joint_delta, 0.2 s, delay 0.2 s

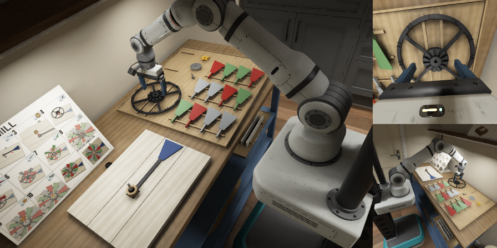R joints -2 51 71 1 58 84, 726 28 62, -1 1 -100, 99 13 0, 100. Torso joints 512. Base. Camera -30 615 744, 51 -50 -70, -78 -61 -13

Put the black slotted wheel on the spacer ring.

R500508503499485499500 B500500500
